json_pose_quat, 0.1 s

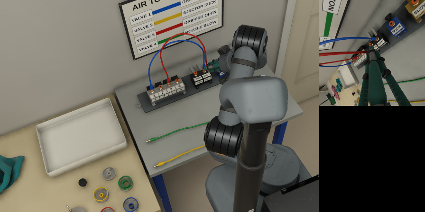R 649 -64 138, 64 31 -70, 9 -94 -33, 15. Base. Camera -339 367 1403, 57 -11 -81, -35 -93 -13
{"arm": {"position": [0.649, -0.064, 0.138], "rotation": [0.174, -0.923, 0.014, -0.343], "gripper": 0.015}, "base": [0.000, 0.000, 0.000]}

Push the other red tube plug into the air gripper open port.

{"arm": {"position": [0.664, -0.043, 0.132], "rotation": [0.201, -0.893, 0.036, -0.401], "gripper": 0.006}}
